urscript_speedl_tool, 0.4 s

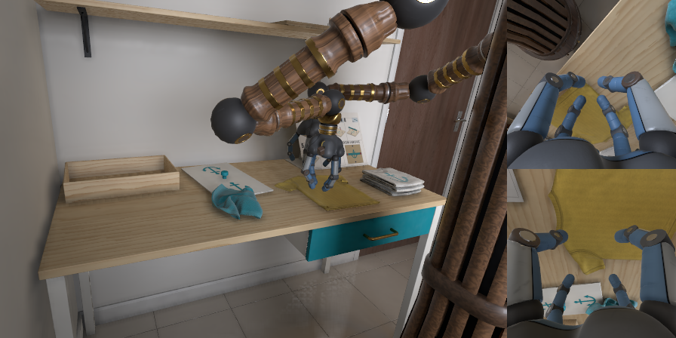R 262 380 1298, 0 100 0, -35 -1 -94, 120, tips 0 -70 179, 69 0 179, 0 69 179, -69 0 179. L 260 389 1040, 0 100 0, -91 -1 -42, 40, tips 0 30 179, 29 0 179, 0 -30 179, -29 0 179. Base. Camera 498, 2 32 95, 100 -7 0

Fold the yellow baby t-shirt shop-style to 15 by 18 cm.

speedl(in_tool([-0.010, 0.008, -0.001, 0.00, 0.00, 0.00]), a=5) # right
rq_move(130) # right
set_thumb([0.000, 0.034, 0.000]) # right
set_index([-0.033, 0.000, 0.000]) # right
set_middle([0.000, -0.033, 0.000]) # right
set_ring([0.033, 0.000, 0.000]) # right
speedl(in_tool([-0.002, -0.001, 0.002, 0.00, 0.00, 0.00]), a=5) # left
rq_move(203) # left
set_thumb([0.000, 0.000, 0.000]) # left
set_index([0.000, 0.000, 0.000]) # left
set_middle([0.000, 0.000, 0.000]) # left
set_ring([0.000, 0.000, 0.000]) # left
set_base([0.000, 0.000, 0.000])
